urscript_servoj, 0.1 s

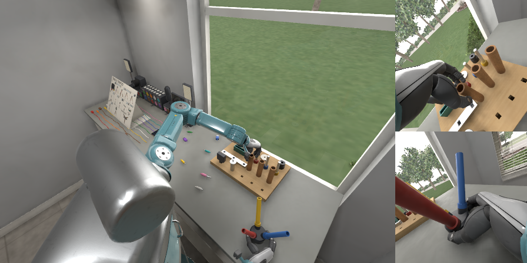R joints 57 15 -96 87 144 26 -11, 458 156 17, -3 93 -37, 100 3 0, 60, tips 15 9 124, 24 85 125, 7 83 125. L joints 64 89 -64 116 50 -66 72, 460 491 128, 0 -1 -100, -82 -57 0, 39, tips 15 -20 124, 24 -74 125, 6 -74 125. Torso joints 274. Base. Camera 286 -167 863, -11 75 -65, 99 9 -6
servoj([0.9914, 0.2544, -1.6723, 1.5133, 2.5175, 0.4616, -0.1882]) # right
rq_move(95) # right
set_thumb([0.015, 0.009, 0.124]) # right
set_index([0.024, 0.085, 0.125]) # right
set_middle([0.007, 0.083, 0.125]) # right
servoj([1.1109, 1.5616, -1.1257, 2.0184, 0.8787, -1.1483, 1.2532]) # left
rq_move(151) # left
set_thumb([0.015, -0.020, 0.124]) # left
set_index([0.024, -0.074, 0.125]) # left
set_middle([0.006, -0.074, 0.125]) # left
set_torso([0.274])
set_base([0.000, 0.000, 0.0000])

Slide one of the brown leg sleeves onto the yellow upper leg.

servoj([0.9898, 0.2546, -1.6708, 1.5128, 2.5140, 0.4605, -0.1869]) # right
rq_move(136) # right
set_thumb([0.016, 0.029, 0.122]) # right
set_index([0.023, 0.076, 0.125]) # right
set_middle([0.006, 0.073, 0.124]) # right
servoj([1.1041, 1.5591, -1.1304, 2.0166, 0.8697, -1.1409, 1.2610]) # left
rq_move(173) # left
set_thumb([0.015, -0.024, 0.124]) # left
set_index([0.024, -0.069, 0.125]) # left
set_middle([0.006, -0.071, 0.125]) # left
